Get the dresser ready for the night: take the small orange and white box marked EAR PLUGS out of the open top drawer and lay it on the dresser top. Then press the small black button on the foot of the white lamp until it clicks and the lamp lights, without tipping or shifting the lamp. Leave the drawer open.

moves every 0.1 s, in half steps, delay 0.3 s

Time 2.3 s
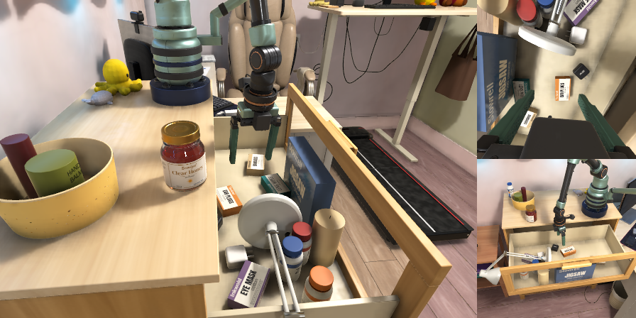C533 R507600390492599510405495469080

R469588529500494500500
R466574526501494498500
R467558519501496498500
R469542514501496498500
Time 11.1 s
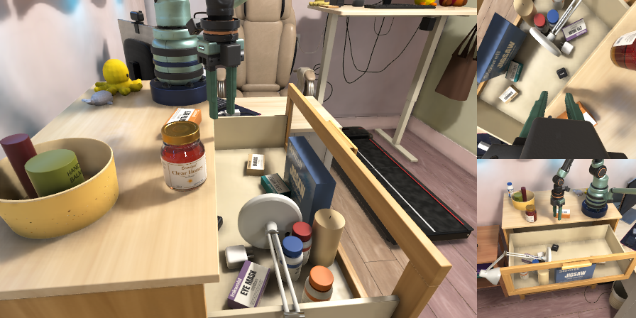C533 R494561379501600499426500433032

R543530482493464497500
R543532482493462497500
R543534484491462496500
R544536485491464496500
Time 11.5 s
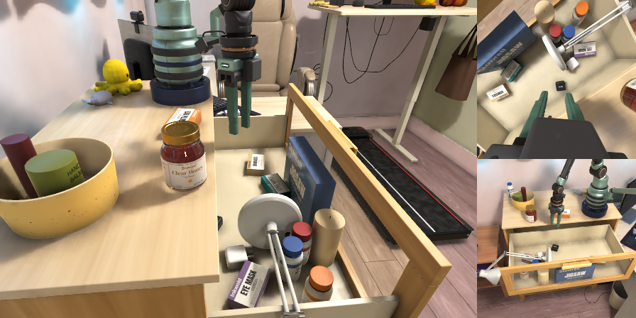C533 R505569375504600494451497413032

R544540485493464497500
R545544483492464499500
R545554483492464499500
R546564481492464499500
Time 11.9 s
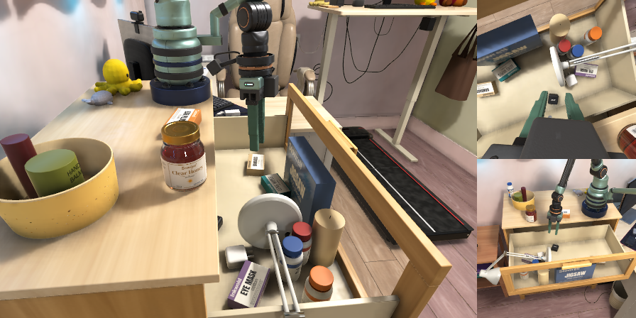C533 R513576372508599490474492404032

R539570483492472499500
R529568486494480498500
R519558490498490499500
R511546494500496500500
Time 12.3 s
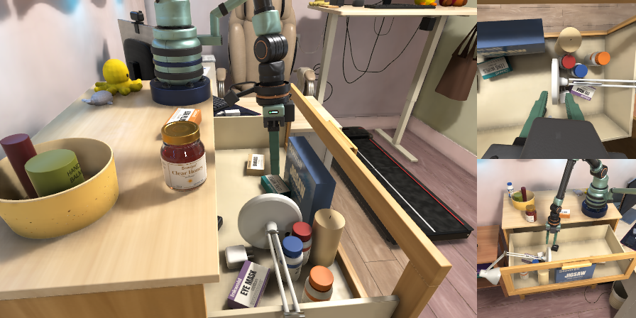C533 R524592368511598487500486401032

R503524497
R501506498
hold
R500500500
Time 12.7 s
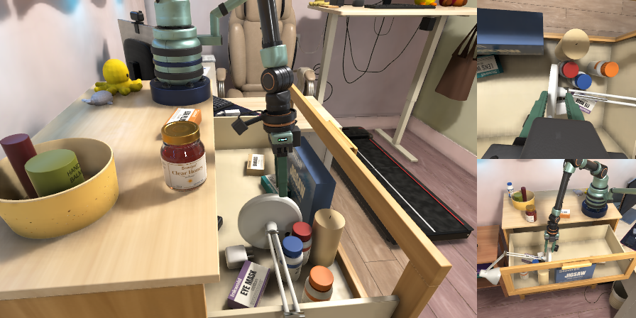C533 R526600367512598487504486401032

hold
R500508504
R501516509
R502526505
R503536497
R505548493
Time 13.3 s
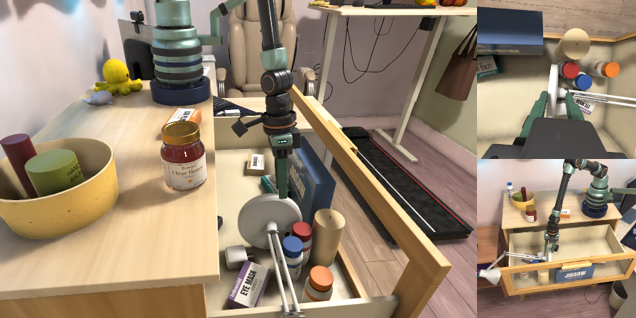C533 R526601368512598486504486401032

R507560492
R508566490
R508566490
R505558493
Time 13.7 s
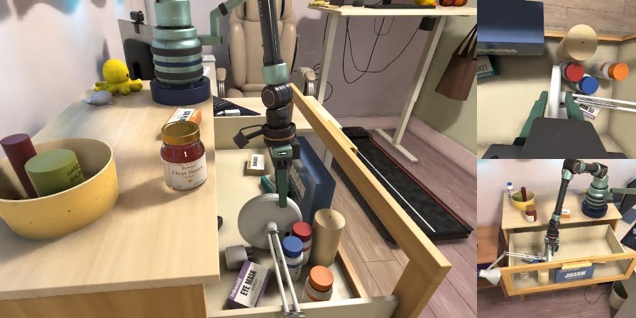C533 R527612366512598487504486401032

R504546495
R504534495
R504526495
R503518497
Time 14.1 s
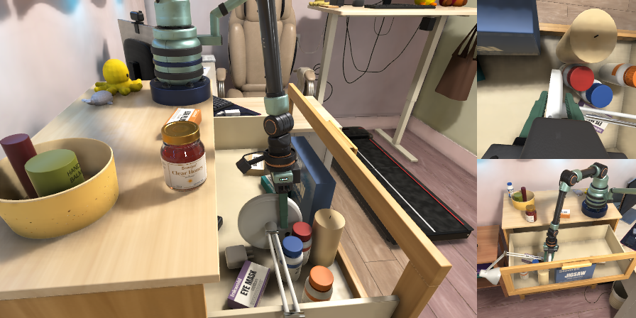C533 R528623365512598487504486401032

R501512498
hold
hold
hold
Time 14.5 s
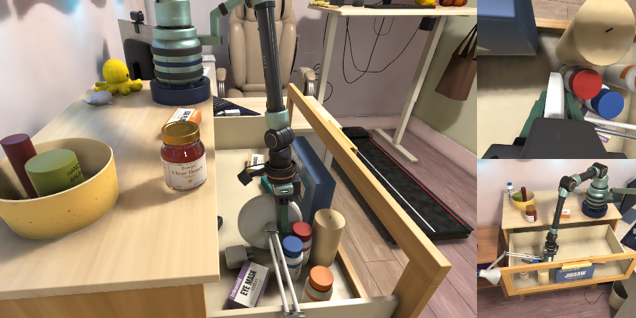C533 R529629364512598487504486401032

R502500501500500500485
hold
R501500503
hold
hold
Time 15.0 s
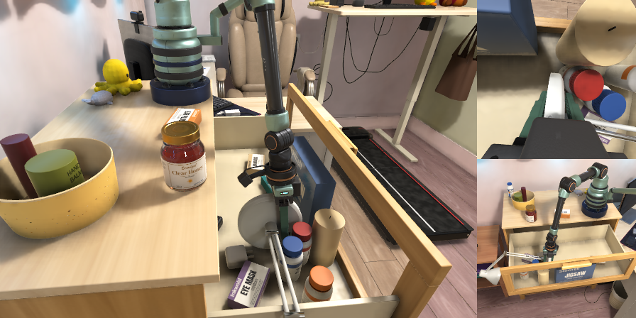C533 R529629364512598487504486401023

hold
R502500501500500500490
hold
hold
R502500501500500500510
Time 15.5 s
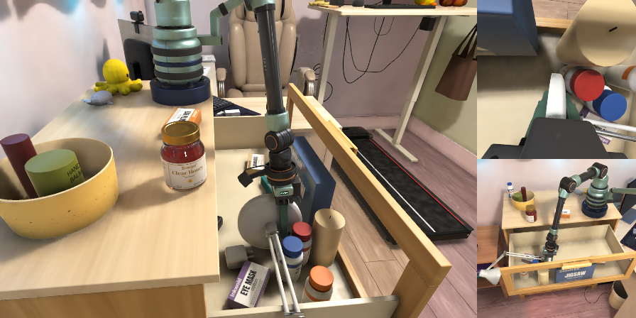C533 R529629364512598486504486401023

R502500501500500500509
hold
hold
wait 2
R498498499
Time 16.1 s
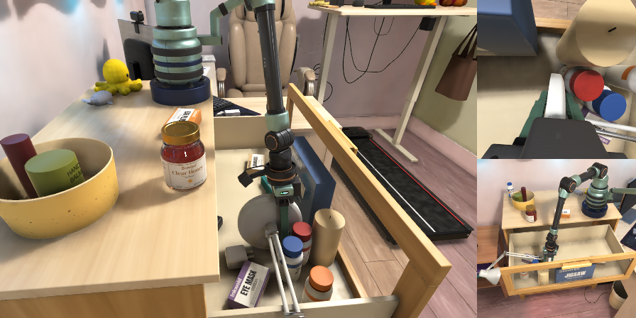C533 R529629364512598486504486401032

R496496499
R496486500
R497474503
R496458505
R493442506
R492428510
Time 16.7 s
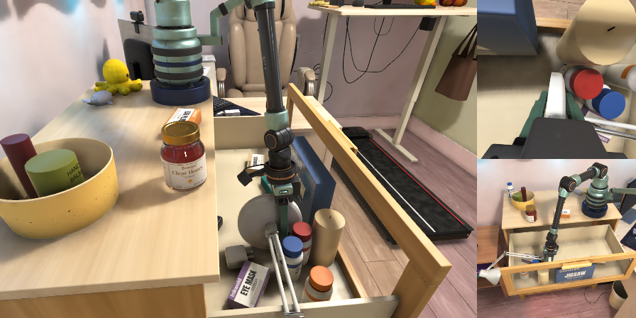C533 R529627364512598486504486401032

R491418512
R491412512
R489414511
R492418510502500501540
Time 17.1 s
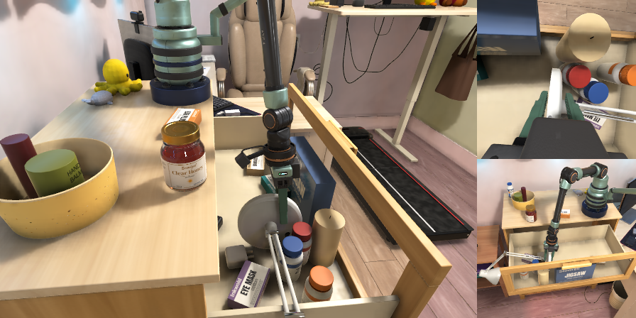C533 R527611367512598486504486401032

R496420505502500501540
R499428502502500501540
R500442500500500500534
R501464498
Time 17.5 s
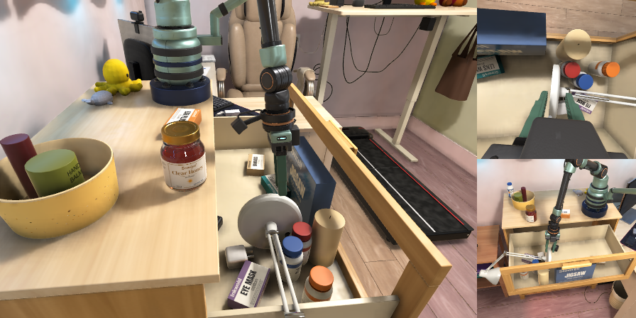C533 R525592368512598486504486401046

R500486500
hold
hold
hold
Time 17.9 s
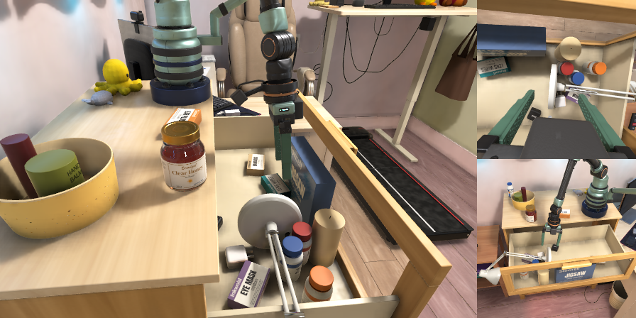C533 R525583368512598486504486401080

hold
hold
hold
hold
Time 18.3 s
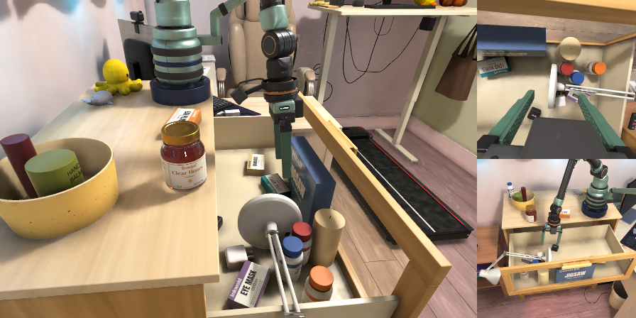C533 R525583368512598486504486401080

hold
hold
hold
hold
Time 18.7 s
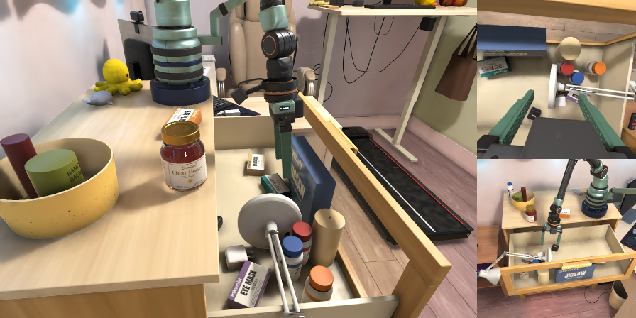C533 R525583368512598486504486401080

done
